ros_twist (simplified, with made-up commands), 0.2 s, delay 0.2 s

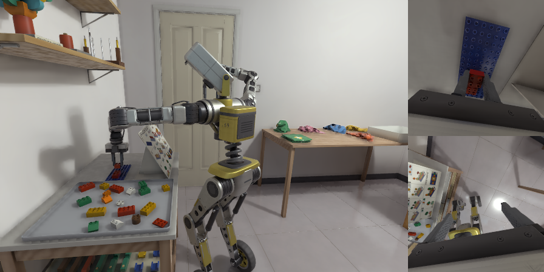R 345 -205 429, 0 0 -100, 0 -100 0, 110. L 429 446 60, -6 5 -100, -55 -84 -1, 30. Base. Camera -688 777 503, 72 -64 -25, -66 -75 1

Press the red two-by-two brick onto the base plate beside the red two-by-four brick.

right_twist: {linear: {x: 0.000, y: 0.000, z: 0.000}, angular: {x: 0.00, y: 0.00, z: 0.00}}
right_gripper: {position: 0.110}
left_twist: {linear: {x: 0.001, y: -0.003, z: -0.028}, angular: {x: 0.00, y: 0.00, z: 0.00}}
left_gripper: {position: 0.000}
cmd_vel: {linear: {x: 0.000, y: 0.000}, angular: {z: 0.00}}
